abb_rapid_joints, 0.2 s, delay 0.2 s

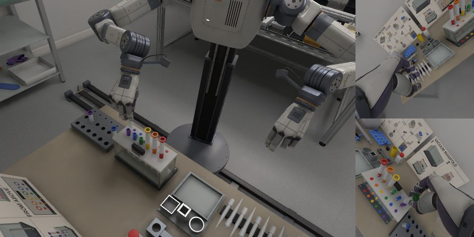R joints 57 40 -57 106 41 -80 46, 597 -154 1026, 0 0 -100, 99 14 0, 7, tips 15 35 124, 24 57 125, 6 57 126, -10 42 56, -22 42 51. L joints 45 70 -46 117 65 -62 23, 519 300 1043, 0 0 -100, -94 35 0, 16, tips 15 -31 124, 24 -62 125, 7 -63 125, -10 -40 66, -21 -39 59. Torso joints 782. Camera 1085 157 1593, -68 -20 -71, -37 92 9
T_ROB_R: MoveAbsJ [56.9,39.7,-57.4,105.6,40.9,-79.5,46.5], vmax, fine, tool0;
T_ROB_R: g_MoveTo 6.5;
T_ROB_R: Set_thumb [15.4,35.3,124.2];
T_ROB_R: Set_index [24.2,56.8,125.2];
T_ROB_R: Set_middle [6.1,56.7,125.7];
T_ROB_R: Set_ring [-9.7,42.4,55.9];
T_ROB_R: Set_little [-22.0,42.0,51.1];
T_ROB_L: MoveAbsJ [45.0,70.4,-45.8,116.8,64.7,-62.1,22.5], vmax, fine, tool0;
T_ROB_L: g_MoveTo 16.2;
T_ROB_L: Set_thumb [14.5,-31.2,124.5];
T_ROB_L: Set_index [24.2,-62.0,124.9];
T_ROB_L: Set_middle [6.7,-62.7,125.3];
T_ROB_L: Set_ring [-10.0,-40.3,66.1];
T_ROB_L: Set_little [-21.0,-39.2,59.2];
Set_torso [782.4];

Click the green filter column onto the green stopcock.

T_ROB_R: MoveAbsJ [58.1,32.0,-59.5,100.7,37.0,-80.7,48.5], vmax, fine, tool0;
T_ROB_R: g_MoveTo 0.0;
T_ROB_R: Set_thumb [16.2,49.2,118.8];
T_ROB_R: Set_index [22.3,50.0,122.6];
T_ROB_R: Set_middle [5.4,48.9,121.6];
T_ROB_R: Set_ring [-9.9,42.2,55.9];
T_ROB_R: Set_little [-21.7,42.0,51.0];
T_ROB_L: MoveAbsJ [45.0,70.4,-45.8,117.0,64.6,-62.1,22.6], vmax, fine, tool0;
T_ROB_L: g_MoveTo 16.0;
T_ROB_L: Set_thumb [14.7,-31.4,124.4];
T_ROB_L: Set_index [24.2,-62.4,125.0];
T_ROB_L: Set_middle [6.7,-62.0,125.2];
T_ROB_L: Set_little [-20.7,-39.2,59.3];
